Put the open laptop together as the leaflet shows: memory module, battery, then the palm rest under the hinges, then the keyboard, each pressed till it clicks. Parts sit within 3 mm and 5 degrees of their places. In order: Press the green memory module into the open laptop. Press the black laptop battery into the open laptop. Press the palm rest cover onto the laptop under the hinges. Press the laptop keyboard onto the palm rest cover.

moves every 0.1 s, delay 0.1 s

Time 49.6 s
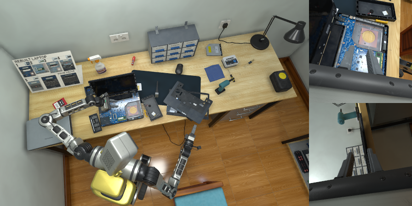C569 R586875351539500592500600500033e531880236 L436853386569570516523500403030e337807340

R509505522e509502522
R509503521e509501521
R508501520e508500520
R506500515e506499515
Re503500507
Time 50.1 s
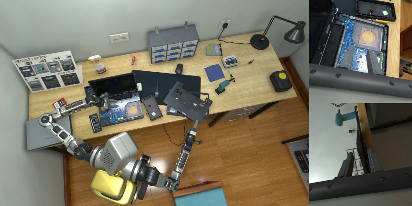C569 R590877361540499592500600501033e535880245 L436853386569570516523500403030e337807340

R501500501500500500467
hold
R500500500
hold
hold
R500499500500500500500
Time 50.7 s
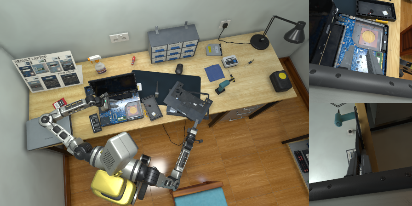C569 R590877362540500592500600501006e536880247 L436853386569570516523500403030e337807340

hold
hold
R500490500
R500480500
R500474500
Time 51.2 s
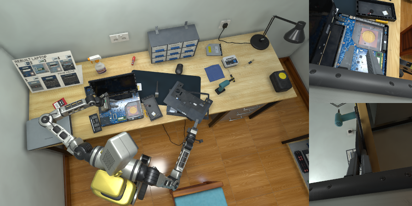C569 R590875362540501592500600499006e536880247 L436853386569570516523500403030e337807340

R499476500e498501504
R500485500502500501500
hold
hold
hold
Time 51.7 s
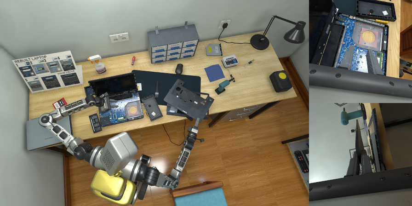C569 R590867362539500592500600500006e535881249 L436853386569570516523500403030e337807340

hold
hold
R499500500
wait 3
R483496499501494500500
R466492497501488500500
